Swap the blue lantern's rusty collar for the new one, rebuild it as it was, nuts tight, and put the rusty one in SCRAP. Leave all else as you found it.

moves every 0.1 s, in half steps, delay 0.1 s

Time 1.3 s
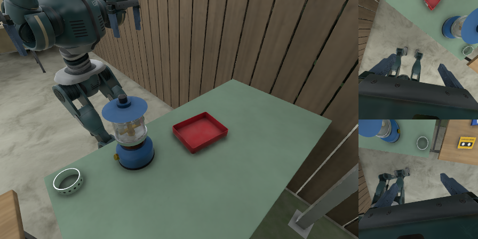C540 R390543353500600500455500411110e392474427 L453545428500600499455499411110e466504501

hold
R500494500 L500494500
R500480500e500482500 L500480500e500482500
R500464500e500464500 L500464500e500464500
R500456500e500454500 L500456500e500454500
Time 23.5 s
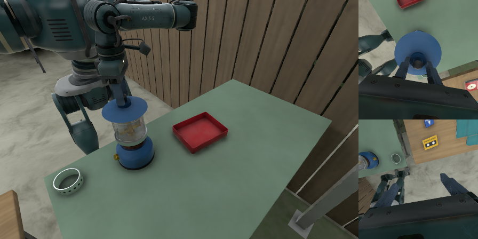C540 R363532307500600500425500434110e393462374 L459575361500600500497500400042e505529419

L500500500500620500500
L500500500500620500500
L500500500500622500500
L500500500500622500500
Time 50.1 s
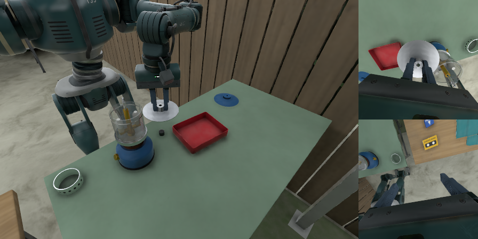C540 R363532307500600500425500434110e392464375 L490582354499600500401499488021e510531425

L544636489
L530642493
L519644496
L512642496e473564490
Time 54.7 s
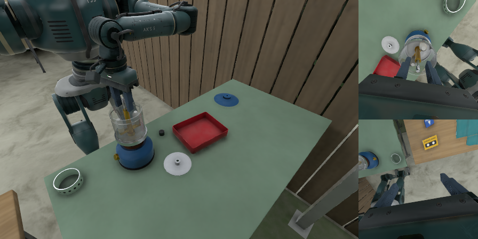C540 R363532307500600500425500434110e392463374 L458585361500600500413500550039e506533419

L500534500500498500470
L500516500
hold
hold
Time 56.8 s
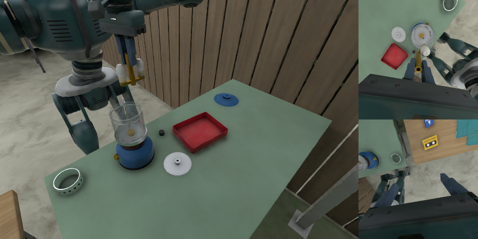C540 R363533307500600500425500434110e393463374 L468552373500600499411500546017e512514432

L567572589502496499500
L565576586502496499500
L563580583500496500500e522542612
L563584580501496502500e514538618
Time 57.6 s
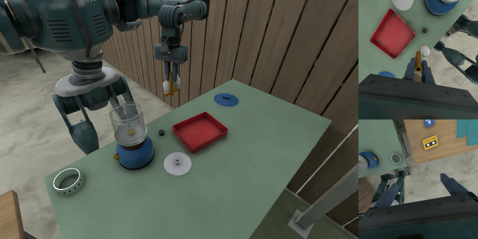C540 R363533307500600500425500434110e393463374 L494583407499600499409499541017e523533479

L545610556502496499500
L536612548500496500500
L525610534
L516600521499498498500
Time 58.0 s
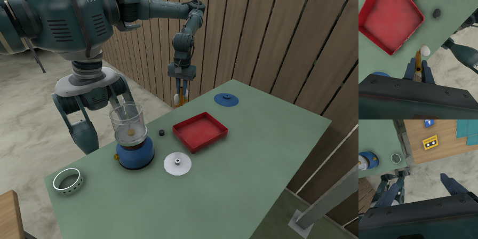C540 R363532307500600500425500434110e393463374 L505609421499600500408499538017e519539493

L506574508
L501546502
L500522500
hold
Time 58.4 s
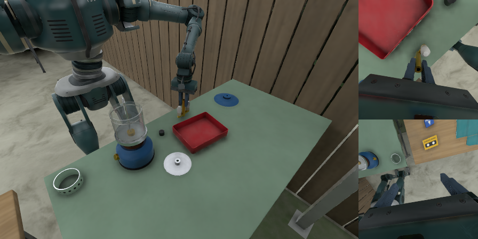C540 R363532307500600500425500434110e393463374 L507626423500600499407500537017e519544493

hold
L500500500500500500510
L500500500500500500508
hold
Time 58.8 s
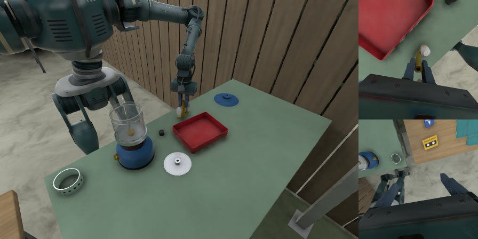C540 R363533307500600500425500434110e393463374 L507627423500600499407500537018e519544492

hold
L500498500500500500508
L500488500
L500474500
L502454499
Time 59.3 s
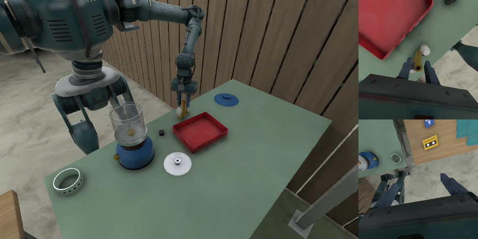C540 R363533307500600500425500434110e393463374 L507625423500600499407500537033e519544493

L498434497501498502540
L484412479501494502540
L467398457500488500540e513478465
L451402435500484500540e521480432
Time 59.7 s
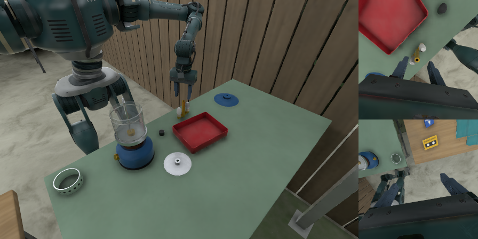C540 R363532307500600500425500434110e393463374 L505610420499600499406500535055e519540494

L436412418502480499540
L427424407502476499540
L422432401500474500533
L421438399500474503500
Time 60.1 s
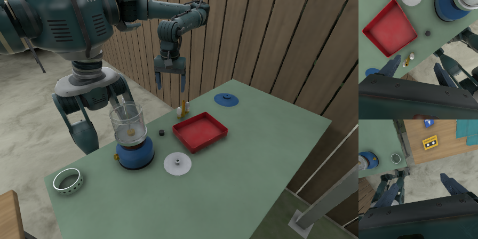C540 R363532307500600500425500434110e393463374 L491591403500600500402500520091e523537474

L420444397501474502500e482476360
L419448396500474500500e468470361
Re501500502 L418450394499476498500e456470368
L420454397498478501500e444472379
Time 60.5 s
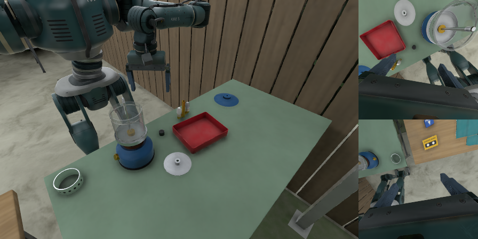C540 R363532307500600500425500434110e393463374 L474579381500600500400500501110e520533444

L425458404498482501500
L441470425498488501500
L460482450499494498500
L482492476
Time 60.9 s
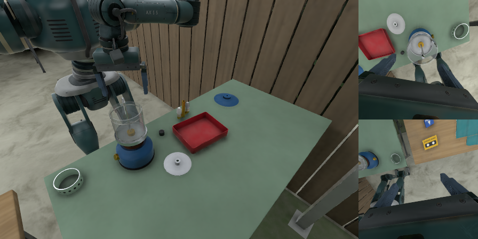C540 R363533307500600500425500434110e393463374 L460572363499600500401499489110e508527422

L497498492498500501500
hold
hold
L500514500
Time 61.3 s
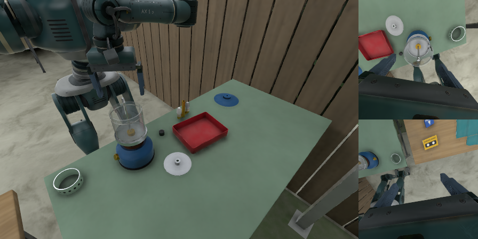C540 R363532307500600500425500434110e393463374 L459571361499600500401499488110e505527419

L500532500
L500552500
L500564500
L500568500
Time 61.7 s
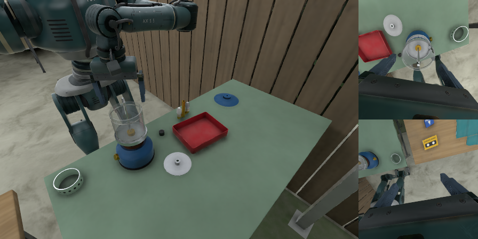C540 R363532307500600500425500434110e393463374 L459579361499600500401499489110e506530419

L501564502
L500550500
L500532500
L500514500
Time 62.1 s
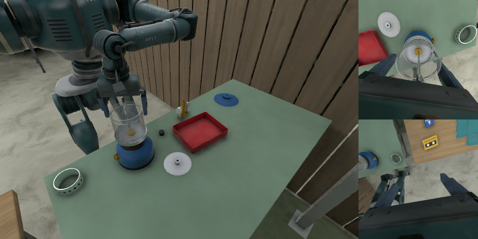C540 R363532307500600500425500434110e393463374 L459590361499600500401499489110e506537420

L500504500499500498489
hold
hold
hold
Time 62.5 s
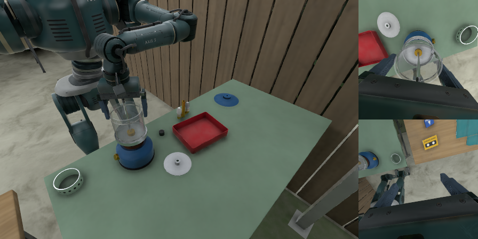C540 R363533307500600500425500434110e393463374 L459592361500600499401500489110e506538420

hold
hold
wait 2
L500496500
L500478500500500500495
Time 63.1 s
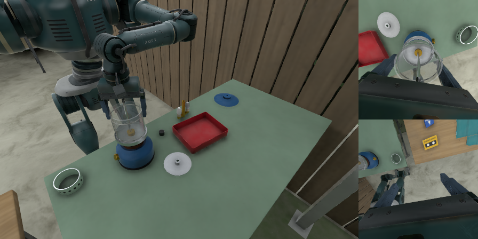C540 R363533307500600500425500434110e393463374 L459592361500600499401500489104e506538420

L500454500e500472497
L500422500e502452496
L500398500
L500384500
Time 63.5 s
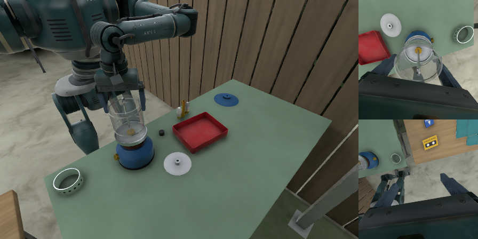C540 R363532307500600500425500434110e393463374 L459586361500600499401500489104e506533419

L500382500
L500388500e489426498
L502398503e489418506
L517426520e506438525
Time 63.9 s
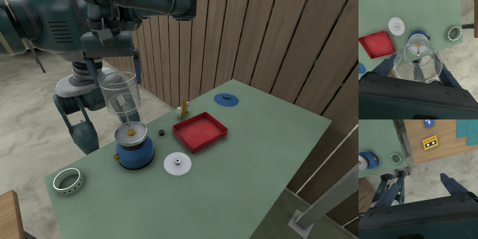C540 R363532307500600500425500434110e393463374 L459559361500600499401500489104e504519419

L539458541e526456551
L563488567e547482575
L579506585e561506597
L587518595e559520608
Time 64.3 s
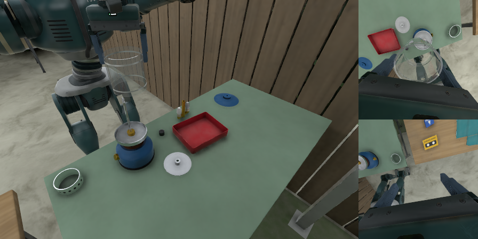C540 R363533307500600500425500434110e393463374 L466548369500600499401500489104e509509429

L585526596
L584534595
L584538592
L584544592
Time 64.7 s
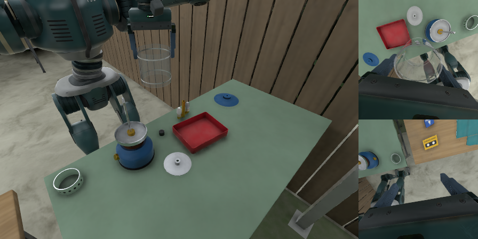C540 R363533307500600500425500434110e393463374 L484553389500600499401500489104e521515453

L580548590
L581554587
L578558584e486528614
L575562583503498500500e478522607
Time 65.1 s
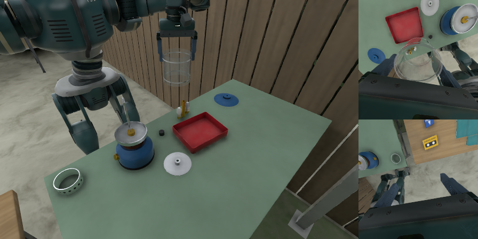C540 R363532307500600500425500434110e393463374 L499562406500600499401500489104e523524479

L573566580e474528598
L572576579
L567582575
L562588569
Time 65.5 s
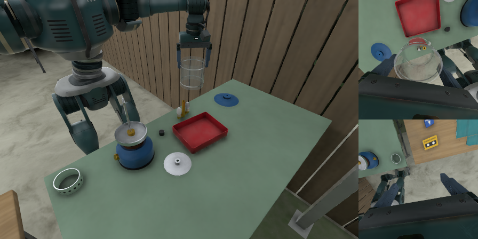C540 R363533307500600500425500434110e393463374 L517579425500600499401499488104e517530500

L556596561
L547606552
L537612542
L524610529
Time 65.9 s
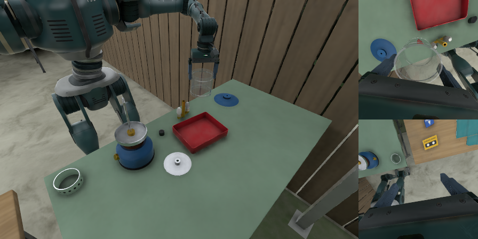C540 R363532307500600500425500434110e393463374 L529599439500600500401500488104e512532511

L514600515
L505576504
L500546500
L499520498
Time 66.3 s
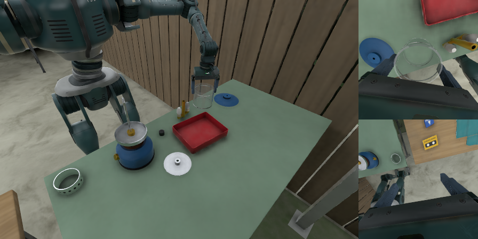C540 R363532307500600500425500434110e393463374 L533619443500600500401500488104e513536509

hold
L500500500
hold
L500500500500500500510
hold
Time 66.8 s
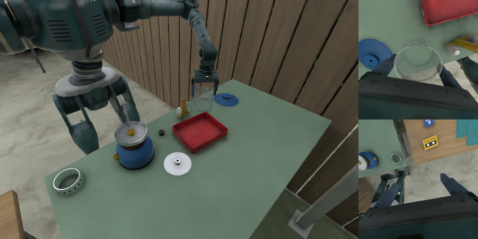C540 R363533307500600500425500434110e393463374 L533623443500600500401500488104e513536508

hold
hold
hold
L500490500
L500476500
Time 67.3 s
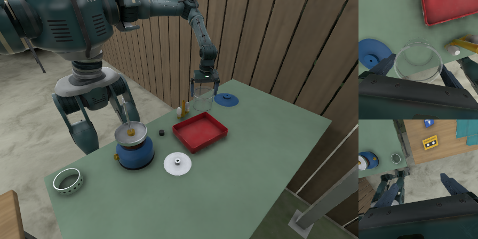C540 R363533307500600500425500434110e393463374 L533623443500600500401500488110e513537508

L500460500
L495450496498500501460
L480452480496500501460
L460462460492500499460
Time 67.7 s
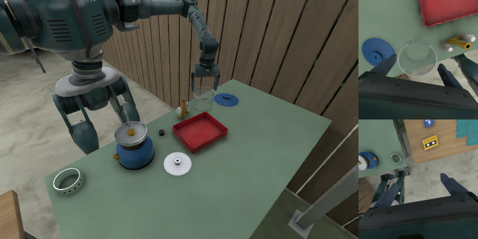C540 R363532307500600500425500434110e393463374 L533615442500600499401500488108e512535510

L436470435486500498460
L419472419482500499460
L410474410478500497465e519504468
L407478407473500498500e521502462
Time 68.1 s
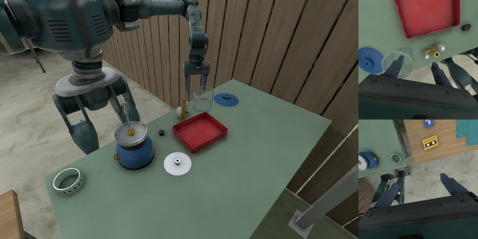C540 R363533307500600500425500434110e393463374 L518607428501599488401500488067e513535508

L407478407470500497500
L407480407470500497500
L405482407468500497500
L406484405468500497500
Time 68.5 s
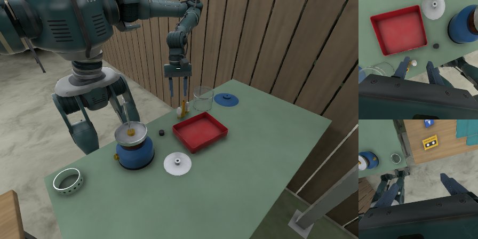C540 R363532307500600500425500434110e393463374 L501604411504595470401500488046e518537498

L406484405469500498500
L407486407470500497500e513542395
L407488407470500497500e503546385
L409492409473500498500
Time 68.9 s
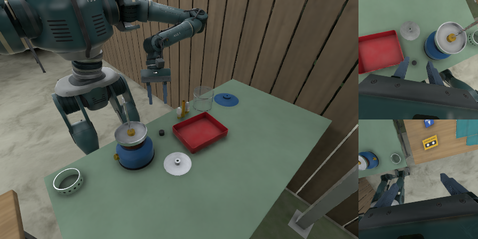C540 R363532307500600500425500434110e393463374 L479600388506585447401500488046e522545478

L412498413476500498500
L420504420482500499500
L441512442487500500500e469538423
L465516467492500499500
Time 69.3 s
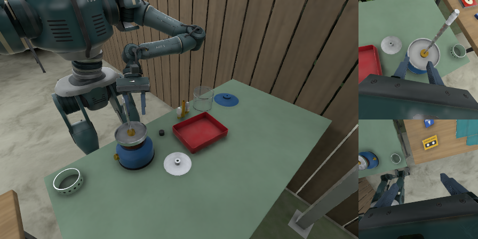C540 R363533307500600500425500434110e393463374 L461600370507576435401499488046e517557454

L486514488
hold
hold
hold
Le505486494
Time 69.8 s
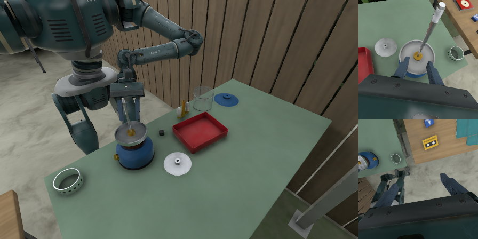C540 R363533307500600500425500434110e393463374 L458602368508574433401500488046e514560448

Le510462483
Le512442473
Le510436470
Le507436470
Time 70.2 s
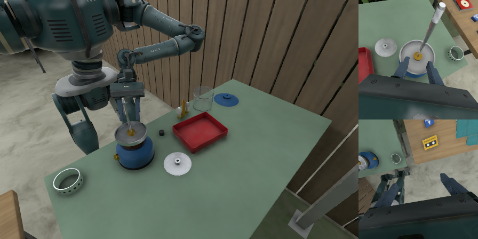C540 R363532307500600500425500434110e393463374 L458602368508574433401500488046e516553445

Le502436469
Le499434468
Le494438469
hold
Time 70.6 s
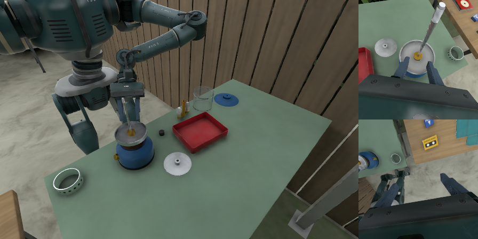C540 R363532307500600500425500434110e393463374 L458602368508574433401500488046e517540438

L503500500
hold
hold
hold
